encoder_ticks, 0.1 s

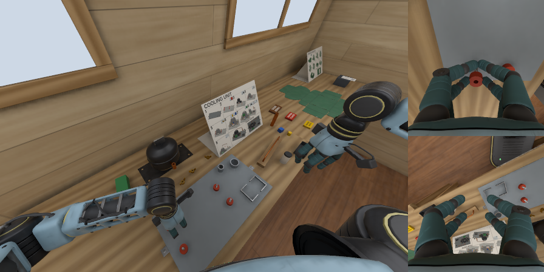R joints 76 118 -65 136 104 -94 -69, 265 -414 250, 0 0 -100, 1 100 0, 36, tips 19 -26 131, 19 27 131, -19 25 131, -19 -26 131. L joints 53 29 -85 127 57 -100 119, 275 46 61, -2 3 -100, -90 -44 0, 0, tips 19 10 127, 19 -4 125, -19 -18 130, -19 18 130. Torso joints 768. Base. Camera 129 -24 619, 67 -20 -72, -28 -96 0
2911,3393,1312,3596,3232,978,1258,36,19,-26,131,19,27,131,-19,25,131,-19,-26,131,2647,2377,1086,3488,2696,912,3407,0,19,10,127,19,-4,125,-19,-18,130,-19,18,130,768,0,0,2048

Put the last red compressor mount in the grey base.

2911,3394,1312,3596,3232,978,1258,37,19,-26,131,19,26,131,-19,26,131,-19,-26,131,2644,2379,1082,3487,2691,915,3406,0,19,9,127,19,-2,124,-19,-1,123,-19,1,123,768,0,0,2048
